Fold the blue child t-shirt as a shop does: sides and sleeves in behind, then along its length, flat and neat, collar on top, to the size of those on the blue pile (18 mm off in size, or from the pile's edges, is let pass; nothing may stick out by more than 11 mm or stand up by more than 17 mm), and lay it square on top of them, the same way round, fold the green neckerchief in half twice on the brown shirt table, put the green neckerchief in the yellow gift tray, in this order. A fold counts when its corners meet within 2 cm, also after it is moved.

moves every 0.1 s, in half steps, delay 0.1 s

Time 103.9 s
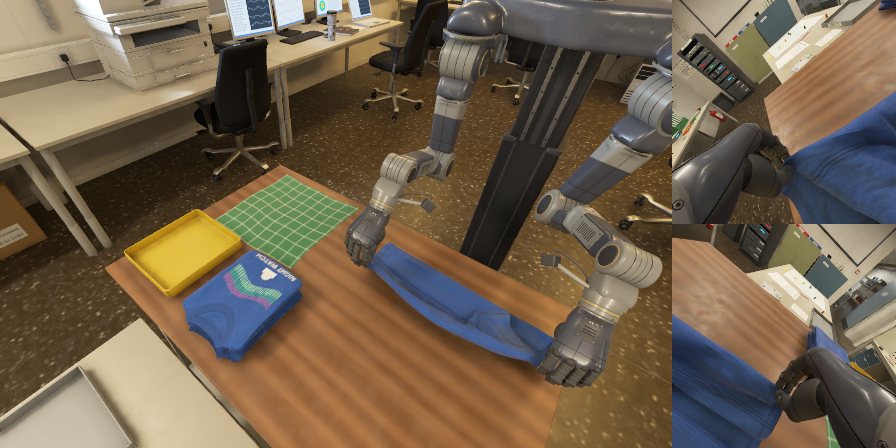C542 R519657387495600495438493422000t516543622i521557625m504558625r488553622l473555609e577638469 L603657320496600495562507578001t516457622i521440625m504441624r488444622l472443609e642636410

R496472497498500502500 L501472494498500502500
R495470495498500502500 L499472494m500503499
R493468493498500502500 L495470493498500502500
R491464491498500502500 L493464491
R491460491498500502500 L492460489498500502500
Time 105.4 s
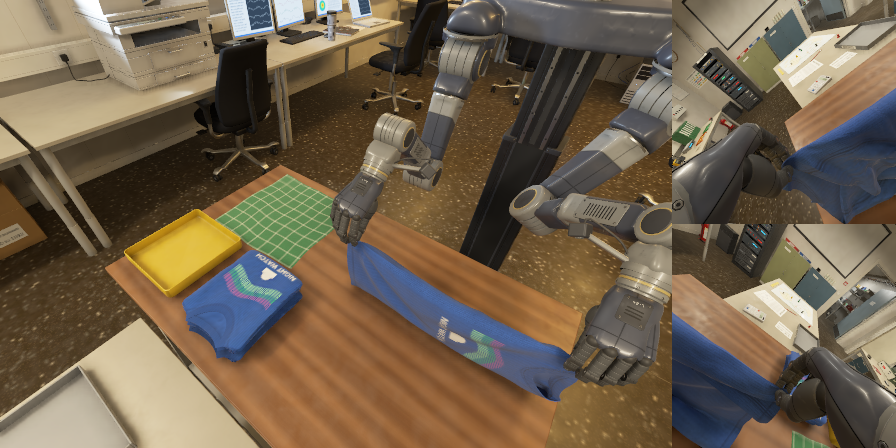C542 R510626376492599490438487423000t516543622i521557625m504558625r488553622l473555609e561631447 L596626308492599489562514578001t516457622i521440625m504441624r488444622l472443609e616622395

R497482495 L495480493
R498488498 L498488498
L500494500
hold
hold
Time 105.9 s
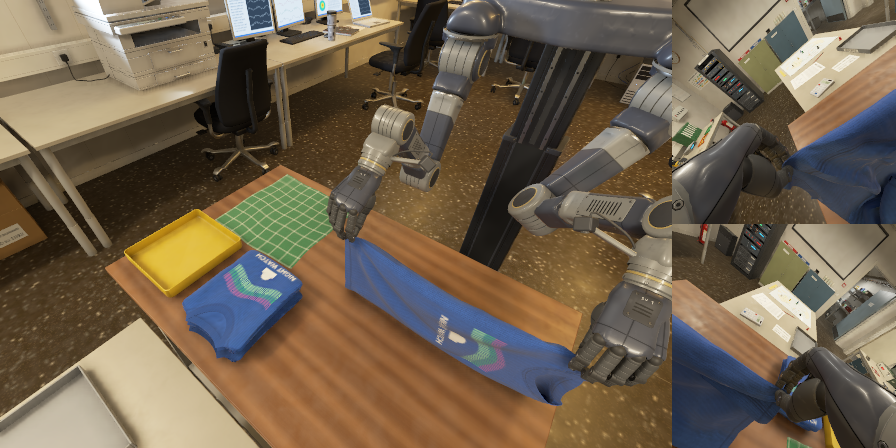C542 R509623374491599489438486423000t516543622i521557625m504558625r488553622l473555609e560630445 L594623307492599489562514578001t516457622i521440625m504441624r488444622l472443609e615620393

hold
hold
hold
hold
R502498500
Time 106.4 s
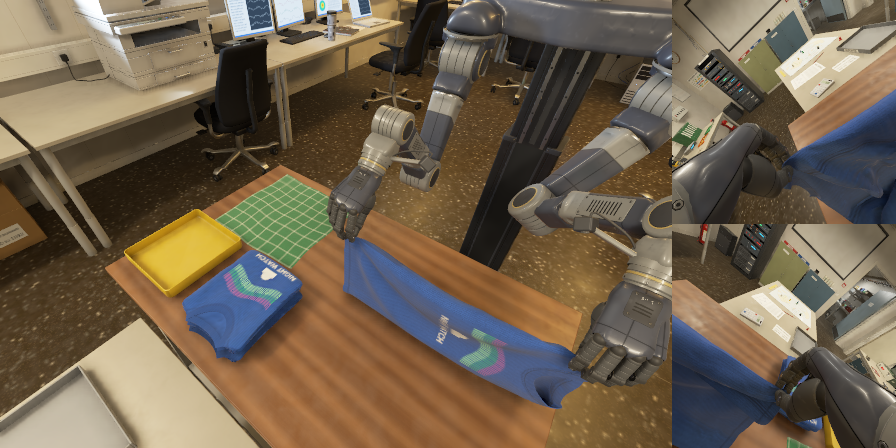C542 R509623375491599489438486423000t516543622i521557625m504558625r488553622l473555609e560630445 L594623307492599489562514578001t516457622i521440625m504441624r488444622l472443609e615620393

hold
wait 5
R498496500 L500494500
R496492497 L497492495
R493486493 L493488491
R490482488500500502500 L492482489500500502500
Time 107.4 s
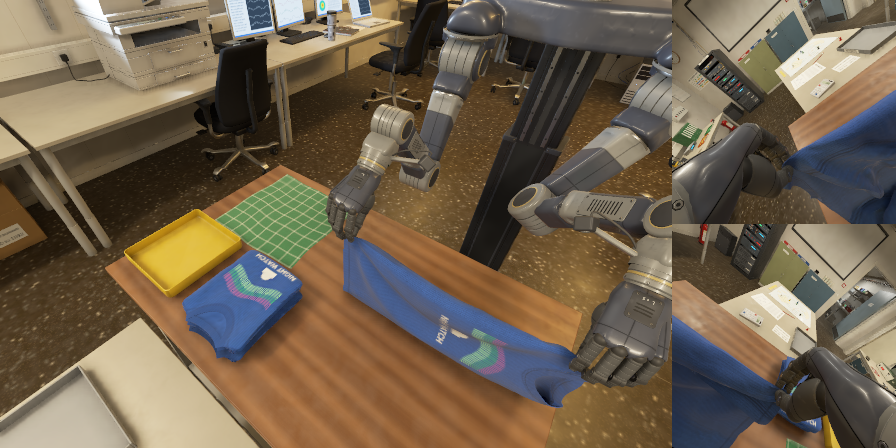C542 R508621373491599489438486423000t516543622i521557625m504558625r488553622l473555609e559629444 L593622305492599489562514577001t516457622i521440625m504441624r488444622l472443609e614619391

R486476484 L488474484
R485472481498500502500 L485472479498500502500
R481468477 L481468477
R480464475 L480464473
R476460472498500502500 L476460470e474460470
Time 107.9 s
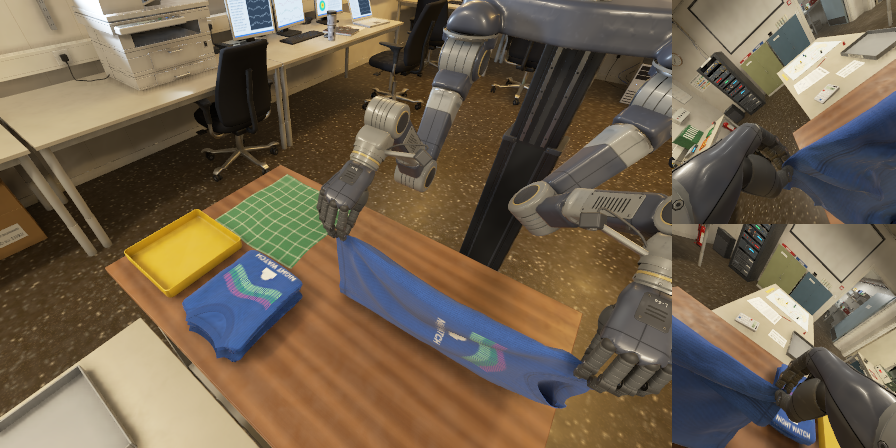C542 R503614367490599488438485423000t516543622i521557625m504558625r488553622l473555609e553624437 L589614299490599489562515577001t516457622i521440625m504441624r488444622l472443609e609612385

R474458470 L475458468498500502500e476458470
R473456467 L473454467
R473452465498500502500 L475452466498500502500
R471452465 L473452465498500502500
R471452465498500502500 L473452463498500502500
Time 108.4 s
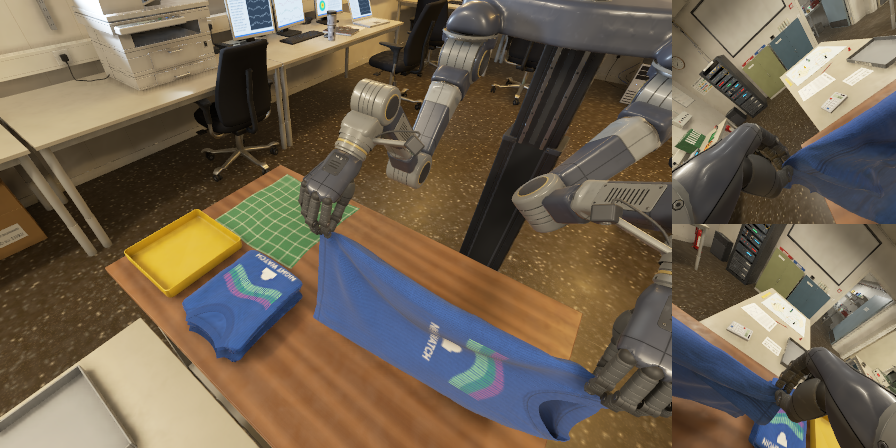C542 R495602357490599487438483423000t516543622i521557625m504558625r488553622l473555609e546613427 L581602289490599487562516577001t516457622i521440625m504441624r488444622l472443609e604600376

R471450465498500502500 L471452463498500502500i499508497
R471450465497500504500 L471450465
R471452465 L473452465497500504500
R471454467498500502500 L473452465
R472454469 L473454465498498502500
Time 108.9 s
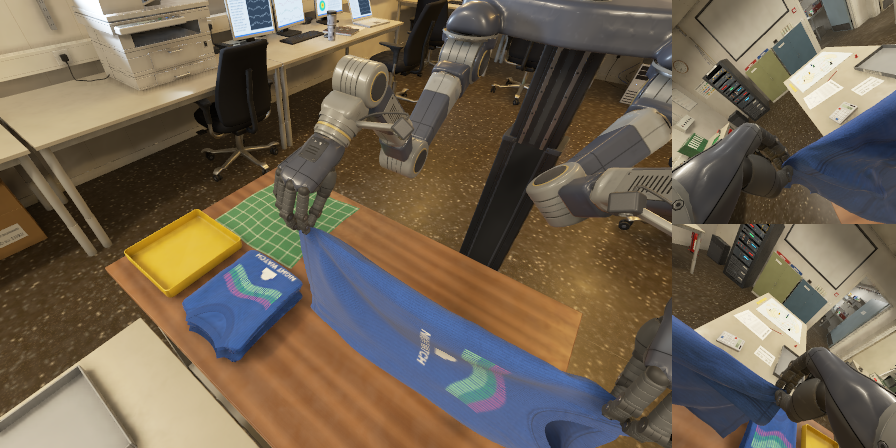C542 R488590348488598486439482423000t516543622i521557625m504558625r488553622l473555609e540601421 L574591280488598486561518577001t516457622i521440625m504441624r488444622l472443609e603590368

R474456470498500502500 L475456468496498501500
R476458472 L478460472
R478462474498500502500 L480462475
R479466476 L481466477
R483470479498500502500 L485470479498500502500
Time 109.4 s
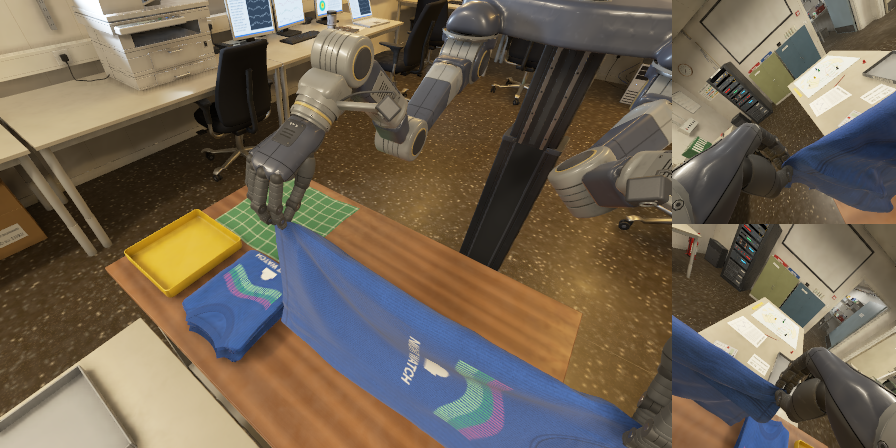C542 R480579338488598485439480423000t516543622i521557625m504558625r488553622l473555609e536584415 L566579270488598485561520577001t516457622i521440625m504441624r488444622l472443609e605575359

R486474484 L486474484
R490478488498500502500 L490478486
R493484493m500496499 L495484493
R496490497 L499490496
L498494500
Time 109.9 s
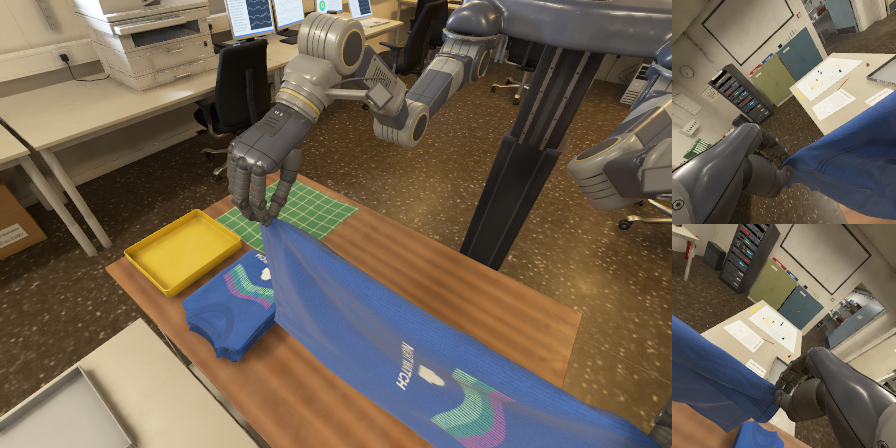C542 R477574335487598484439479423000t516543622i521557625m504557625r488553622l473555609e535577414 L563574266488598484561520577001t516457622i521440625m504441624r488444622l472443609e607569356

R502498502t501510496m500495498 L500498502500500502500
hold
hold
hold
hold
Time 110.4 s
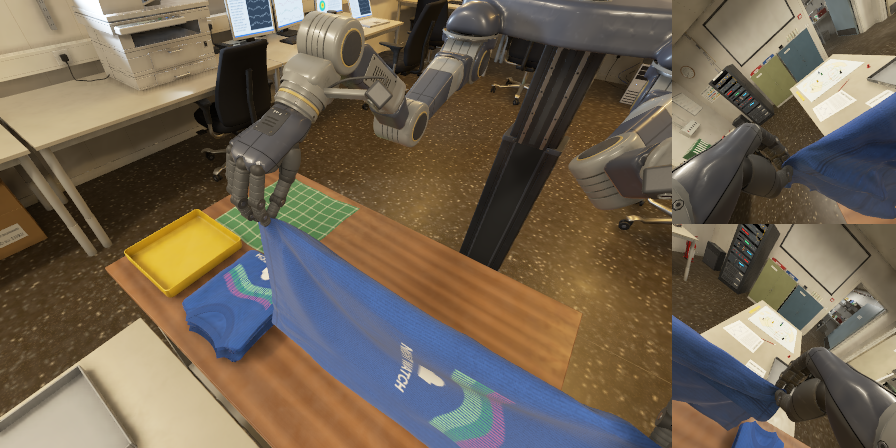C542 R477574334487598484439479423000t516543622i521557625m504557625r488553622l473555609e535577414 L563574266487598484561521577001t516457622i521440625m504441624r488444622l472443609e607569356

R503498505 L503498505
hold
hold
R504498503
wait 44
R500506502 L502506500
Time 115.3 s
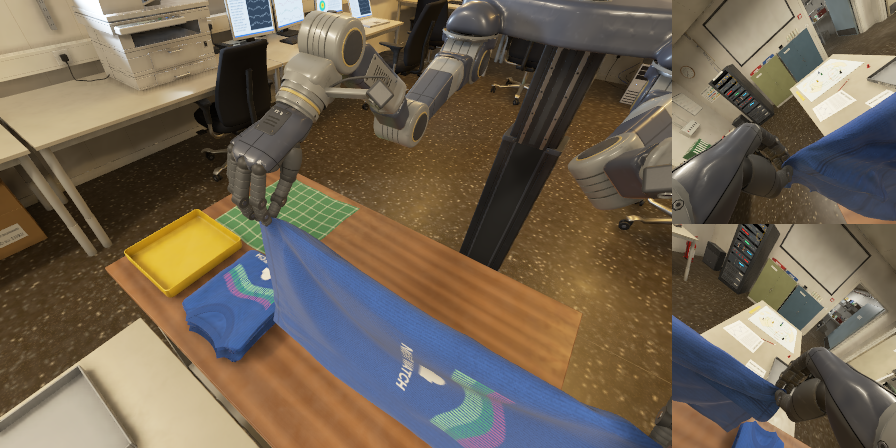C542 R477574335487598484439479423000t516543622i521557625m504557625r488553622l473555609e535577414 L563574266487598484561521577001t516457622i521440625m504441624r488444622l472443609e607569356

R498514500498500502500 L500514498498500502500
R496526497495500505500 L499526496495500503500e497518508
R495536495493500505500 L497534493493500505500
R493542495493500505500 L497542493493500505500
R493544495493500507500 L497544491493500507500
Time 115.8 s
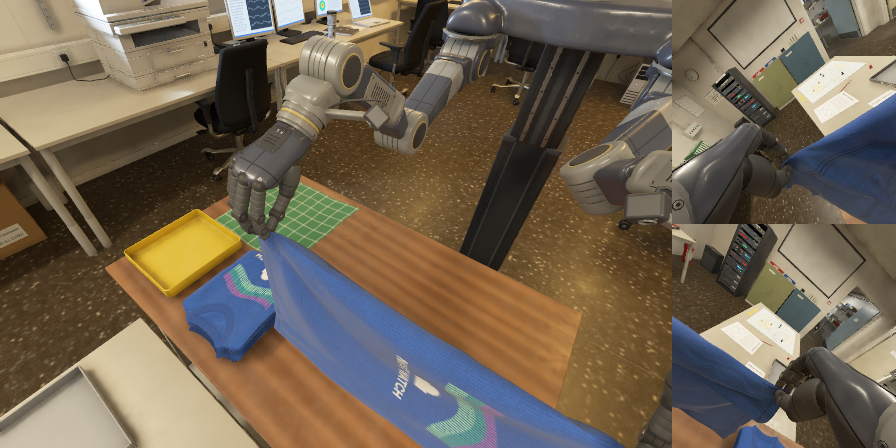C542 R475582333484597480440474424000t516543622i521557625m504557625r488553622l473555609e536584415 L562582264484597480560526576001t516457621i521440625m504441624r488444622l472443609e606576358

R494542497493500505500 L497542493493500507500
R498538500493500505500 L500538498493500505500
R505530507 L507530507495500503500
R514524516497500504500 L514524516495500503500
R520520525497500504500 L520520525
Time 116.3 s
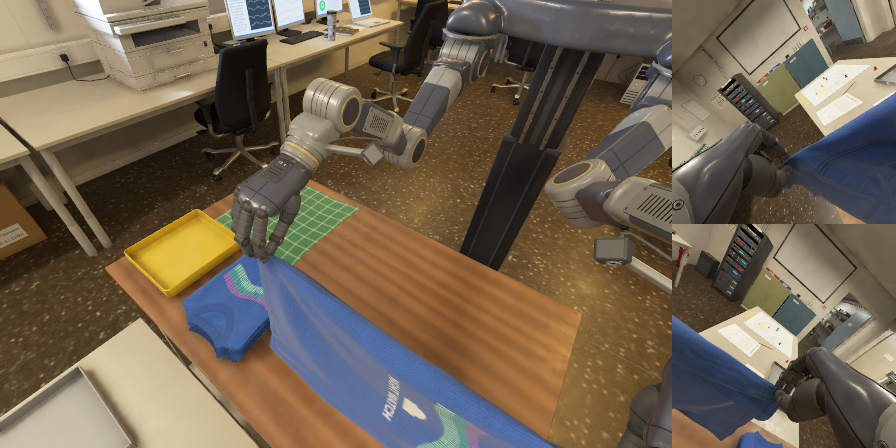C542 R475592333480595475441468426000t516543622i521557625m504557625r488553622l473555609e538595418 L562592264480595475559533574001t516457621i521440625m504441624r488444622l472443609e606586362

R527520533498500502500 L525520532498500502500
R531520537498500502500 L531520535
R531522537 L531522537e497534532
R531524537 L531524537500500500500e497532530
R531524537 L531524537
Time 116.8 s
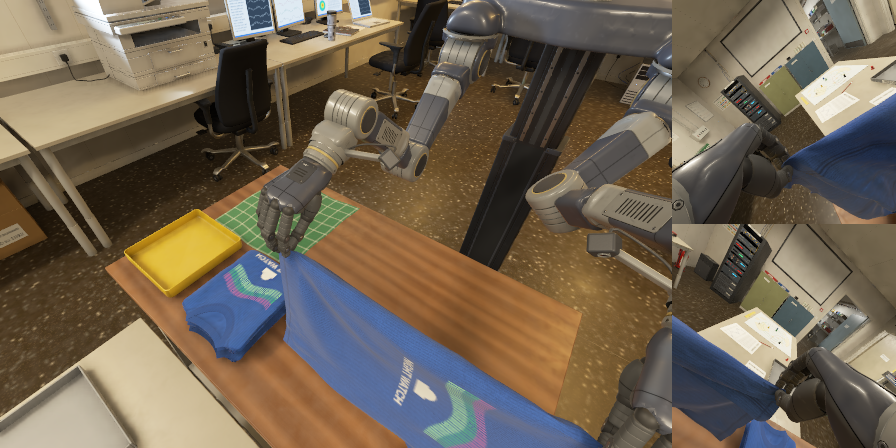C542 R483598342478594473442465426000t516543622i521557625m504557625r488553622l473555609e543608425 L569598273479594473558534574001t516457621i521440625m504441624r488444622l472443609e605597371

R532526540 L532526540
R532526541 L534526542
R534526542 L536528542
R532528540 L534528540
R532532540 L533532538
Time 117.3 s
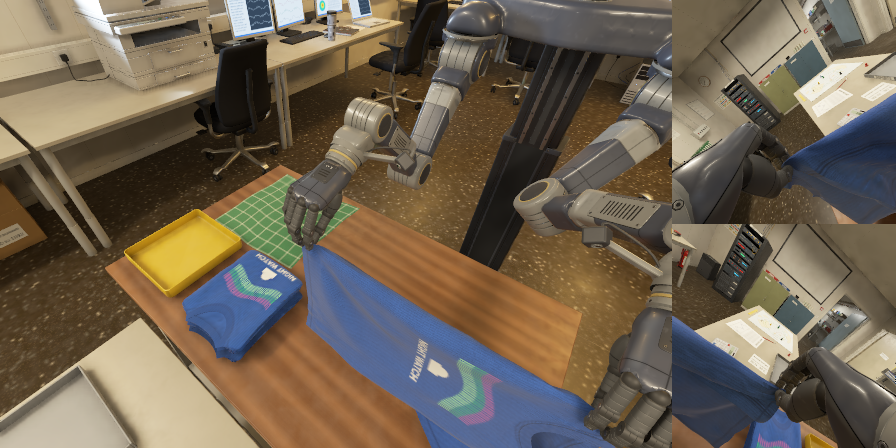C542 R491606353478594473442465426000t516543622i521557625m504557625r488553622l473555609e549619433 L578606284479594473558534573001t516457621i521440625m504441624r488444622l472443609e608608380

R532536540500500500500 L531536537
R531540537 L531540537500500502500e518536537
R531542537498500500500 L533542538
R531542537 L533542538
R531542537500500502500 L531544537498500500500
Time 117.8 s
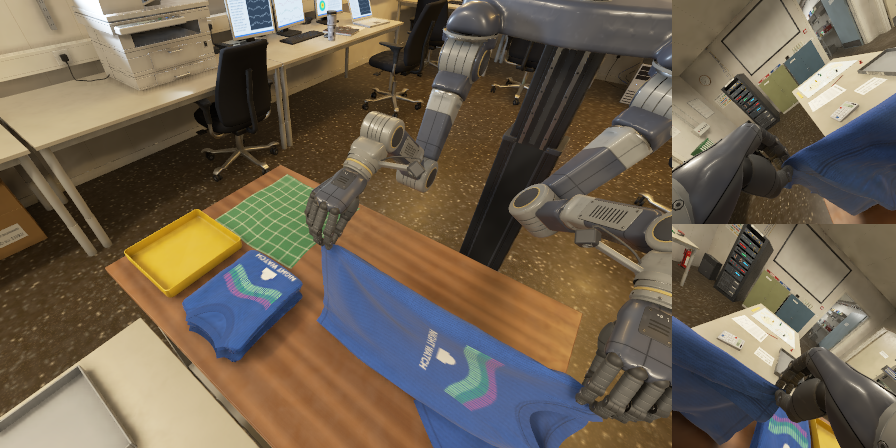C542 R499617363478594472442465427000t516543622i521557625m504557625r488553622l473555609e559630444 L586617294478594473558535573001t516457621i521440625m504441624r488444622l472443609e614619390

R531542537500500502500 L531544537498500502500
R531542535498500502500 L529542537
R529540535 L529538535500500502500
R529536535498500502500 L529536535498500502500
R527530535 L527532533498500502500
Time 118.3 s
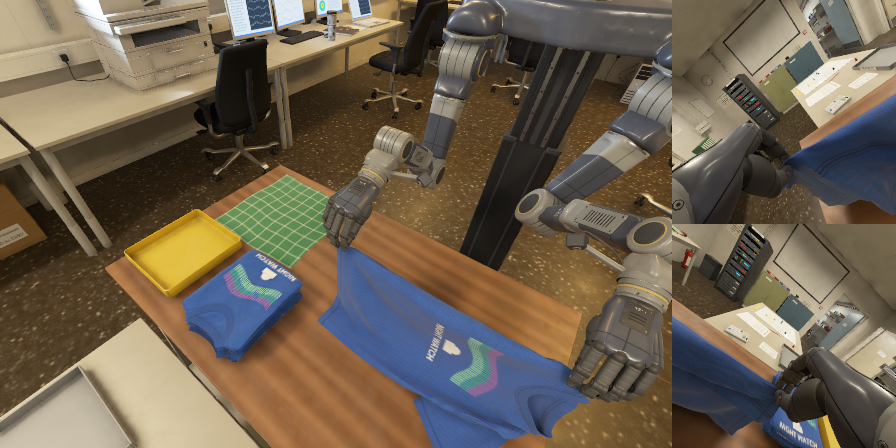C542 R507628373476593471442462428000t516543622i521557625m504557625r488553622l473555609e569636458 L594628304477593471558538573001t516457621i521440625m504441624r488444622l472443609e628630402

R527526533498500502500 L527528533498500502500
R525524532497500504500 L527526533497500504500e561524534
R526524530497500504500 L527524533497500504500
R526524530495500503500 L526524530497500504500
R526524530495500503500 L524526528495500503500
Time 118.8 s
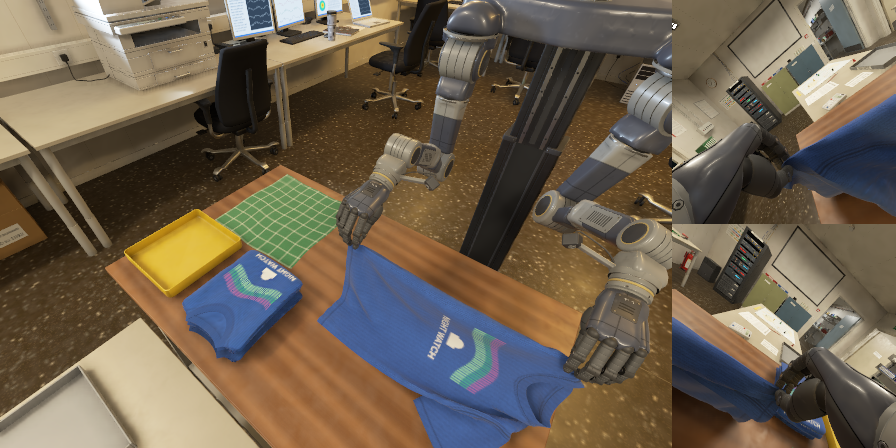C542 R513635381474591468443459429000t516543622i521557625m504557625r488553622l473555609e580638472 L600635312474591468557541571001t516457621i521440625m504441624r488444622l472443609e648637411

R524526528496500501500 L524528528
R522528526496500501500 L522528526497500504500
R520534525497500504500 L521530524495500503500
R518534525497500504500 L521534524495500503500
R519536523495500503500 L520536525497500504500
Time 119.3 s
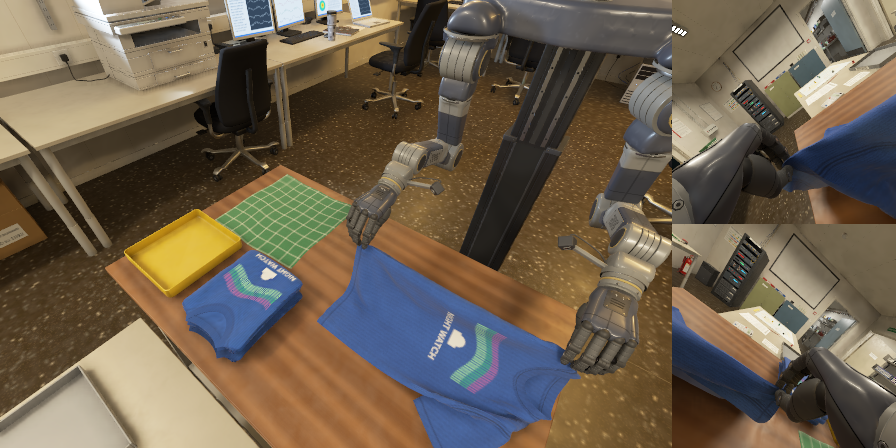C542 R519644388472589465445455430000t516543622i521557625m504557625r488553622l473555609e589637484 L606644318472589464555546570001t516457621i521440625m504441624r488444622l472443609e684635410

R519536523 L520536525498500502500
R518534525498500502500 L520534525498500502500
R518532525495500503500 L521534524497500504500
R520532525495500503500 L521532524495500503500
R520530525497500504500 L520528525495500503500
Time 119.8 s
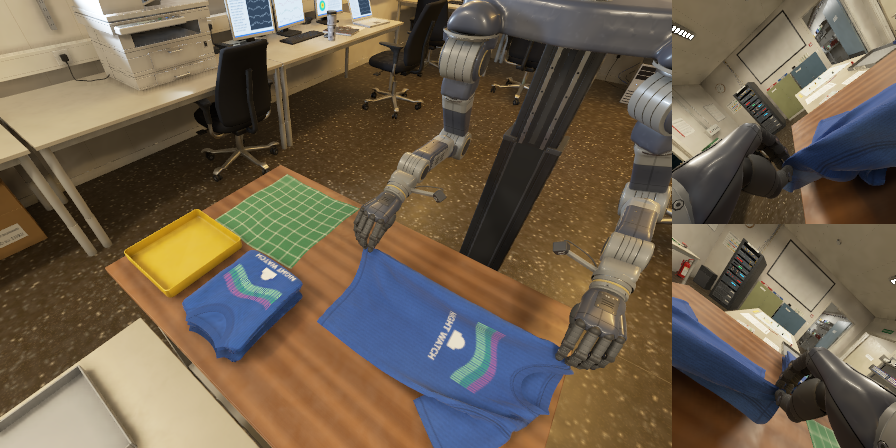C542 R524653394469587462446451432000t516543622i521557625m504557625r488553622l473555609e597632495 L611653325469587462554549568001t516457621i521440625m504441624r488444622l472443609e697629415

R520526525497500504500 L520526527495500503500
R522524528495500503500 L522524528
R522522530495500503500 L522522528498500502500
R522520528495500503500 L522520528495500503500
R522520528 L524520528495500503500
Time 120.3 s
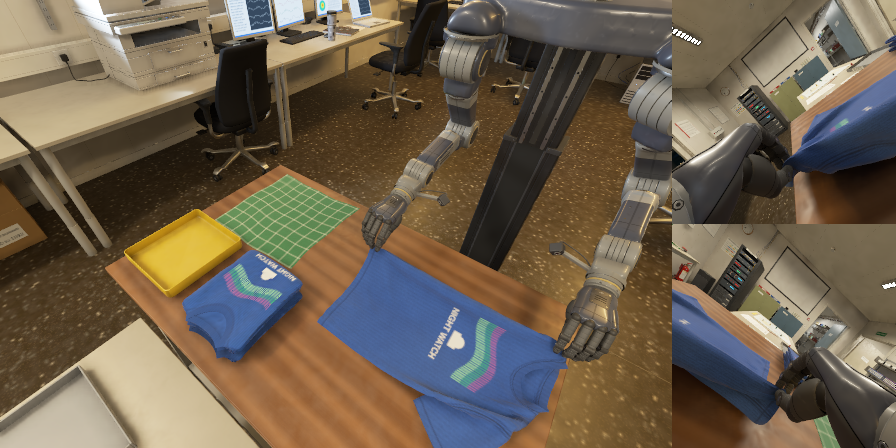C542 R529659401466585458447447434000t516543622i521557625m504557625r488553622l473555609e605627503 L616660332467585458553553566001t516457621i521440625m504441624r488444622l472443609e702624425

R524520528498500502500 L524520530
R524520530498500502500 L522520530500500502500
R524522530498500502500 L524520528498500502500
R522522530 L524522528498500502500
R522522530 L524520530
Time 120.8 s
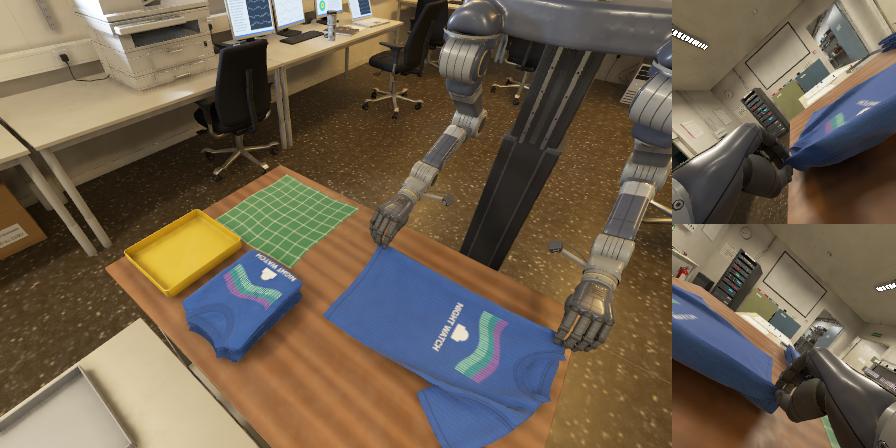C542 R536665409465583457448445435000t516543622i521557625m504557625r488553622l473555609e611620509 L623665340466583456552556565001t516457621i521440625m504441624r488444622l472443609e704619435

R520520525 L520518525
R519516521498500502500 L519518521
R513514518 L513514518
R512514516500500500500 L512512514
R510512512 L510512512
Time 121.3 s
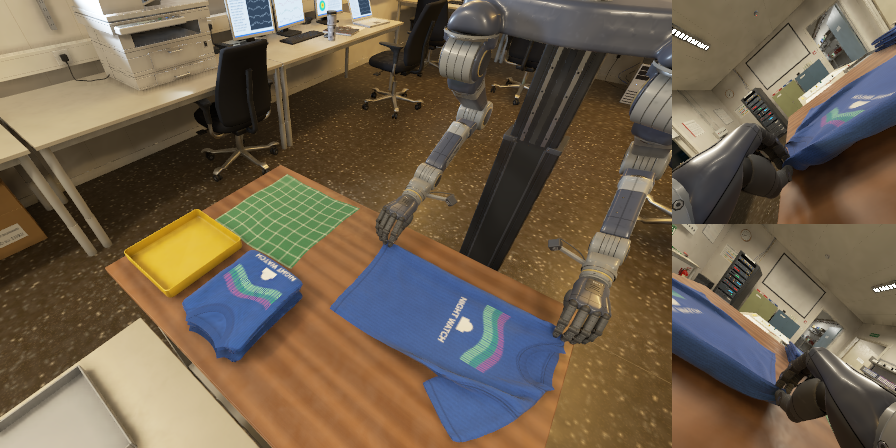C542 R540670415465583456448444435000t516543622i521557625m504557625r488553622l473555609e614616513 L627670345465583456552556565001t516457621i521440625m504441624r488444622l472443609e705615440

R508510511 L508512511
R507508509 L509510509
R507508509 L507508509
R505506507 L505504507
R503504505 L504502503
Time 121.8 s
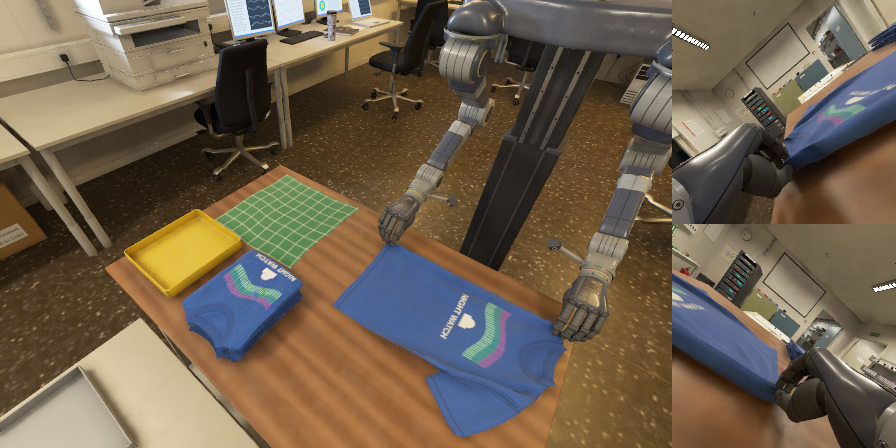C542 R542672417465583456448444435000t516543622i521557625m504557625r488553622l473555609e616615514 L629672348465583456552556565001t516457621i521440625m504441625r488444622l472443609e705614441

L502502500
hold
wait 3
R498500500
R496500497 L498500498
L496500497
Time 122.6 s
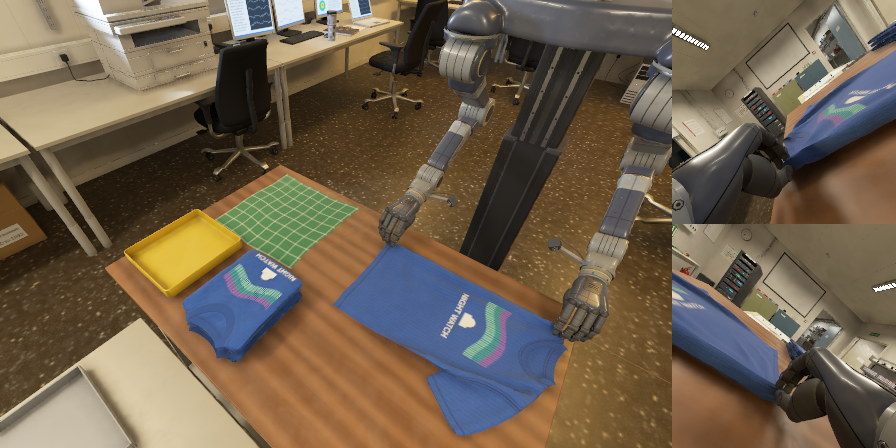C542 R542672417465583456448444435000t516543622i521557625m504557625r488553622l473555609e615615513 L629673348465583457552556565001t516457621i521440625m504441625r488444622l472443609e705614441

hold
hold
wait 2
R500500502502500498500t501509497
R500500502505500497500t500506498i500494498m500497498r499501500l500501500 L502500502505500497500
R500500500505500495500t500497501i500499500m500501500r499505500l500506500 L502500502507500495500
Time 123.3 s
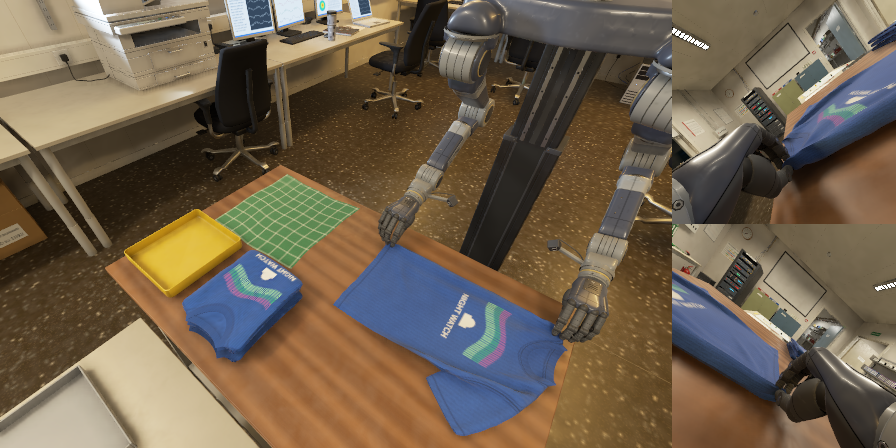C542 R542672417466584458448446434000t516543622i521557625m504557625r488553622l473555609e615615514 L629673348466584458552554566001t516457621i521440625m504441625r488444622l472443609e706614441

R502502500507500495500t499491502i500503500m500503500r500508500l500506500 L500498502507500495500t500496499i500506498m500502499r500499500l500499500
R502500502507500495500t499489502i500505500m500505500r500508500l500507500 L500498502505500495500t499506502i501500500m500498501r500495500l500494500
R502498502507500495500t499490501i500506500m500506500r500506500l500507500 L502500502505500495500t499512503i500497501m500496501r500492500l500493500
R502500502507500495500t500494501r500504500 L502500502507500495500t499513503i500495501m500496501r500493500l500493500
R502500502505500495500t500495500i500504500m500504500r500504500l500505500 L502498502507500495500t500511501i500494500m500495500r500494500l500494500
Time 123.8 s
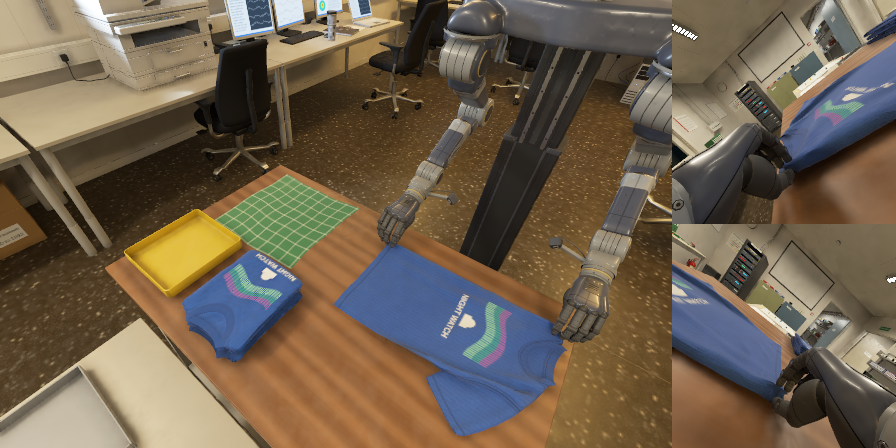C542 R543673418470588463445452431018t515530624i521563625m504563625r487563622l472565609e615615514 L630673349470588463555548569014t515467624i521438626m504437625r488437621l472436609e707613439

R501498504505500497500t500496500i500504500m500504500r500505500l500504500 L504498503505500497500t500505500i500497500m500498500r500497500l500497500
R503498507505500497500t500496500i500505500m500504500r500505500l500505500 L503498505505500497500t500505500i500496500m500496500r500495500l500495500
R505496507505500497500t500496500i500504500m500504500r500504500l500504500 L503496507505500497500r500497500
R505494507505500495500t500496500i500504500m500503500r500503500l500504500 L505494507505500497500t500505500i500495500m500495500r500496500l500495500
R505496507505500495500t500496500i500503500m500503500r500503500l500503500 L505494507505500495500t500503500i500497500m500497500
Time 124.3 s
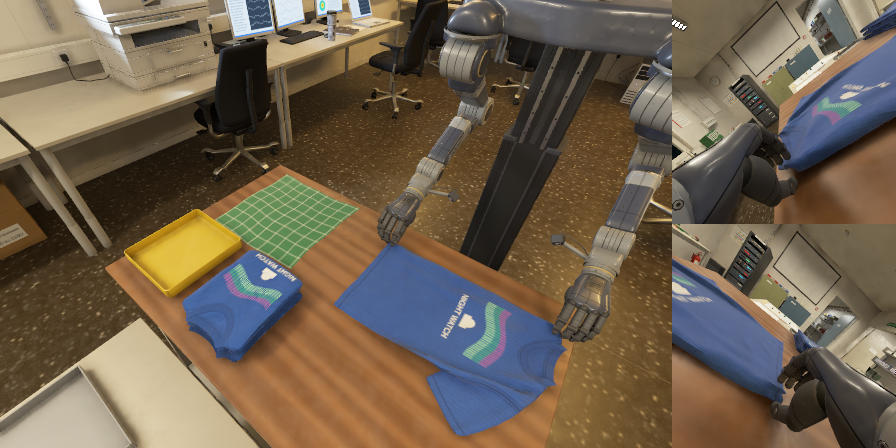C542 R544672419474591467443458429029t515525624i521569625m504569625r487570622l472572609e615614515 L631672350473591467556542571028t515475625i521432626m504432625r488431621l472429609e710612438

R503492507505500497500 L505492507505500495500t500503500i500497500m500497500r500497500l500497500
R505490507507500495500t500498500i500502500m500503500r500502500l500502500 L505490507507500495500t500503500i500497500m500497500r500497500l500497500
R505486507507500495500 L505486507507500495500t500502500i500498500
R505484505507500495500t501498500i500502500r500502500l500502500 L505484505507500495500t500502500i500498500m500498500r500498500l500498500
R503482505507500493500 L504482503507500495500
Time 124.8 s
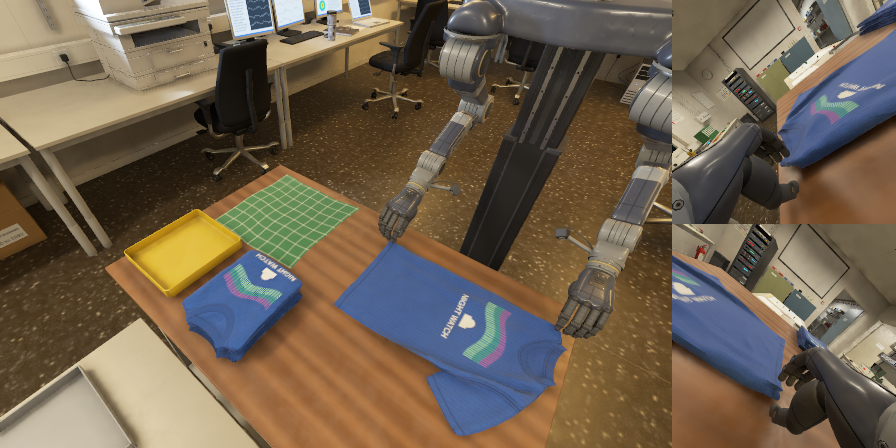C542 R545669421477593472442464427036t515522624i521572625m504573625r487573622l472575609e615613516 L632669352478594473558535574036t515479624i521428626m504427626r488427622l472425609e713610437

R500478502507500493500t500498500i500502500m500502500r500502500l500502500 L502478502507500493500t500502500i500498500m500498500r500498500l500498500
R496472497509500493500 L498472500509502491500
R493466493509500491500t500498500i500502500m500502500r500502500l500502500 L493466493509500491500t500502500i500498500m500498500r500498500l500498500
R490460486509500491500 L488460488509500491500t500502500e507512457
R489454482509500491500t500498500i500502500m500502500r500502500l500502500 L484454485509500491500t500502500i500498500m500498500r500498500l500498500e502520450
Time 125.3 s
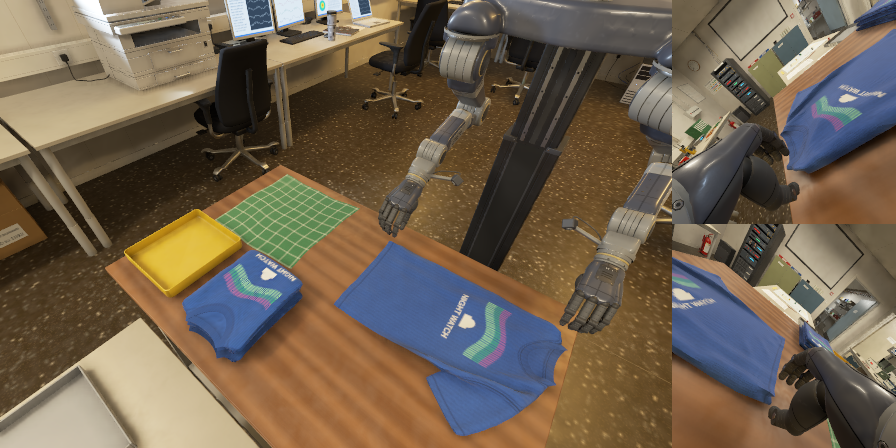C542 R544661420484597480439475424041t515519624i521575625m504575625r487576622l472577609e612616514 L632661351485597481560525576041t515481624i521425626m504425626r488425622l472422610e716610429

R487454480509500493500 L480454485509500493500
R487458480509500493500t500498500l500502500 L480456485509500493500t500502500
R485460477509500493500i500501500r500501500 L478460482507500493500r500499500
R486462473507500493500t500498500m500501500r500501500 L475462482507500493500i500499500m500499500r500499500l500499500
R485464469507500493500 L471462477507500495500r500499500
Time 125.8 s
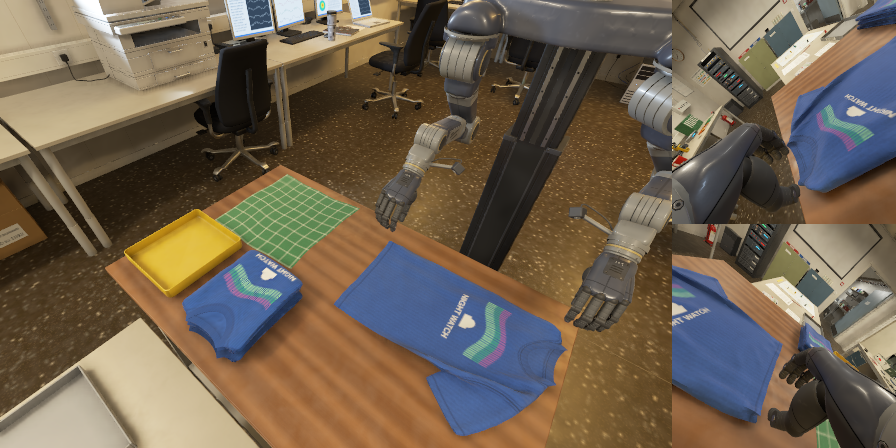C542 R541649414491599488438485423045t515517624i521577625m504577625r487577622l472580609e602628502 L626649346491599489561515578045t514483624i521423626m504423626r488423622l472421610e709621416

R482462463507500493500i500501500m500501500r500501500l500501500 L468462475505500495500t501501500i500498500m500499500r500499500l500499500
R480462458507500495500m500501500 L464462472505500493500i500499500r500499500
R482464459507498495500t500499500i500502500m500501500r500502500l500501500 L464464472505500493500t500502500i500499500m500499500r500499500l500499500e361562472
R485472467507498495500 L471472479505500495500t500501500r500499500e359546494
R490480476 L478480486505500497500
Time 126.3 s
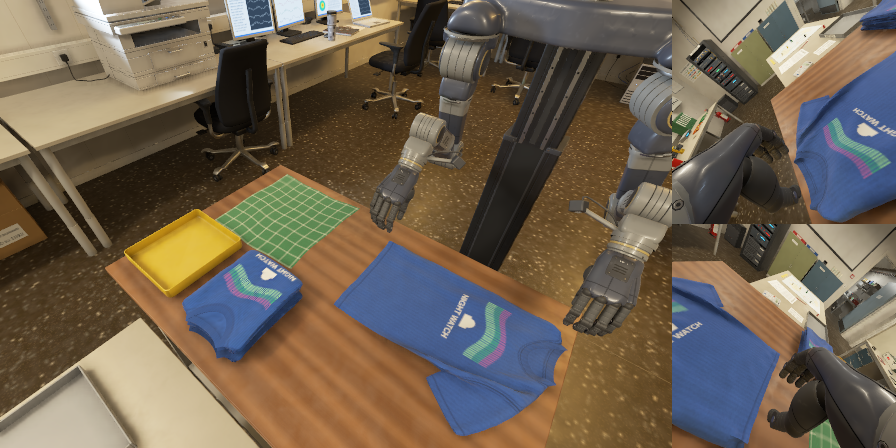C542 R536640404496600495438493422048t515515624i521578625m504578625r487579622l472581609e585638480 L617640339496600494562507578048t515485624i521422626m504422626r488421622l472419610e678637408

R493484483502500498500 L483484491504500499500e334510537
R493482483502500498500m500501500l500501500 L483484491502500498500t500501500i500499500r500499500l501499500e350490529
R490478474503500496500 L478478482503500496500
R487476466505500497500t500499500 L471474477503500496500m500499500
R487478466505500497500 L472474475503500496500
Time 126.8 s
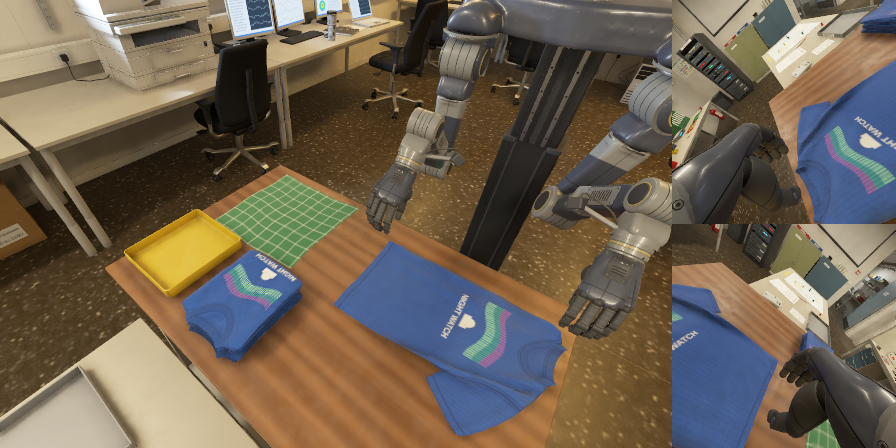C542 R534635398498600497438497422049t515515624i521579625m504579625r487579622l472581609e578638471 L612636336498600498562503578049t515485624i521421626m504422626r488421621l473418610e644635413

R489480470 L477478480503500496500
R493484481502500498500 L483484489
R498488489 L491488494
L496494497500500500500
L500498500
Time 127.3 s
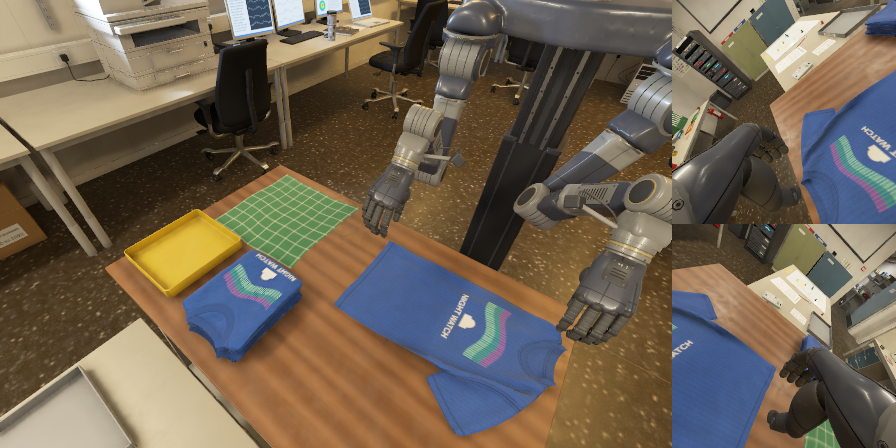C542 R532631391500600500438500422049t515515624i521579625m504579625r487579622l472581609e571636459 L607631331500600500562500578049t515485624i521421626m504421626r488420621l473418610e628630408

hold
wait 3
L504500503
R504498503
hold
hold
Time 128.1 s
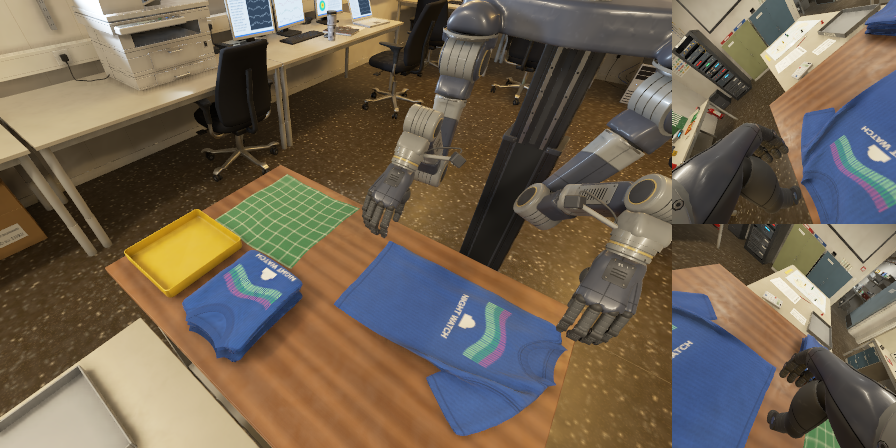C542 R532631392500600500438500422049t515515624i521579625m504579625r487579622l472581609e571636459 L607632331500600500562500578050t515485624i521421626m504421626r488420621l473418610e628630408

hold
R498504500 L500504500
R494510497 L496510497
R491520493 L493518491
R487526490 L492526487t500499500i500501500m500501500r500501500l500501500
R482534487 L491534482
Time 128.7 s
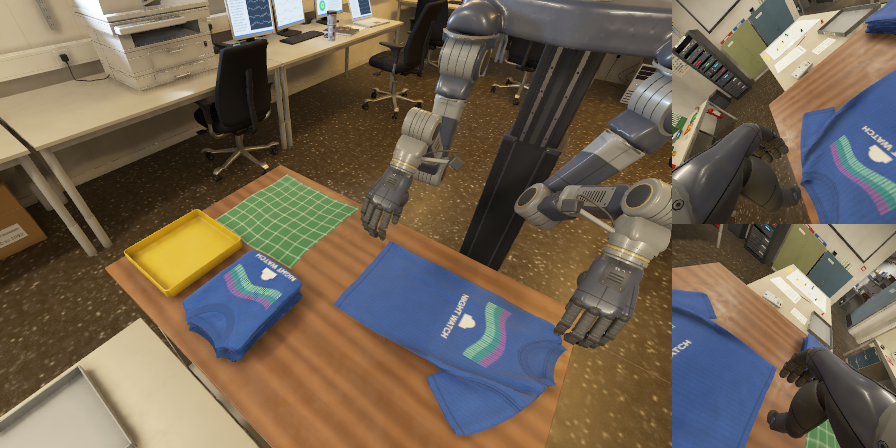C542 R530635390500600500438500422049t515515624i521579625m504579625r487579622l472581609e571637461 L606635330500600500562500578049t515485624i521421626m504421626r488420621l473418610e629631408

R480540485 L489540480t500498500
R478544484 L488544476t500499500
R476548484 L486548475i500501500m500501500r500501500l500501500e504502503
R477550482 L487550478
R478550484 L487550478t500499500r500501500
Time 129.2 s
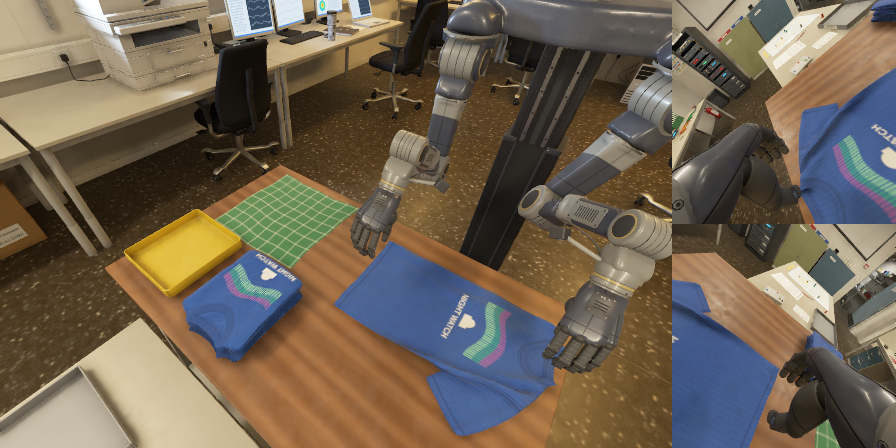C542 R525645386500600500438500421049t515515624i521579625m504579625r487579622l472581609e572637462 L603645324500600500562500578047t515484624i521422626m504422626r488421622l473419610e631631408

R480548487 L489548480
R484546487 L489546482
R487542490 L492542487
R489538492 L494538489
R493534495 L497534493
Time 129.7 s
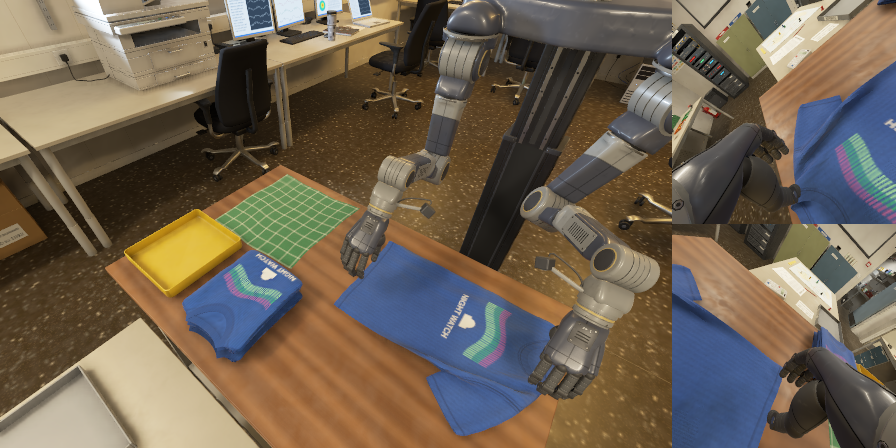C542 R519660381500600500438500422049t515515624i521579625m504579625r487579622l472581609e573637463 L599660318500600500563500578046t515483624i521423626m504422626r488422622l473420610e634633408

R496532497 L499532496
R498530498 L498530498
R498528500 L498528500e499500504
R498524500 L498526500e497500504
R500520500 L500522500
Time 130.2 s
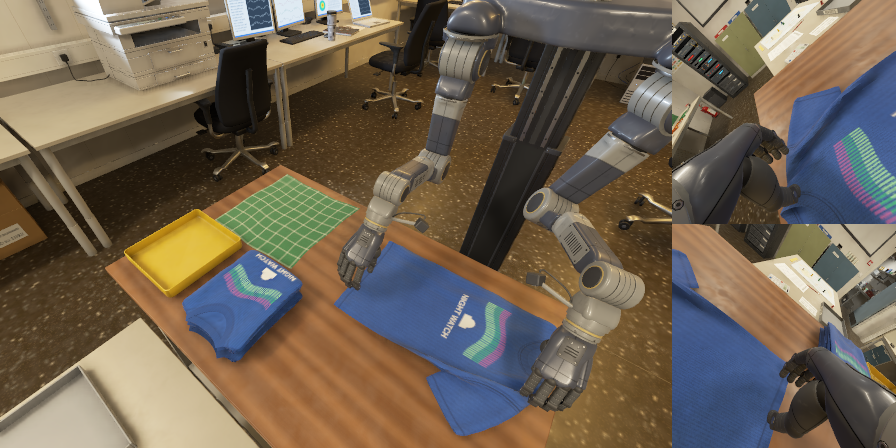C542 R518668380500600500438500422049t515514624i521579625m504579625r487579622l472581609e574638465 L598669317500600500563500578046t515483624i521423626m504422626r488422622l473420610e635633409

R500518500 L502518500
R502516500 L502514500
R502514502 L502514502
R502514502 L502512502
R502512502 L500510502
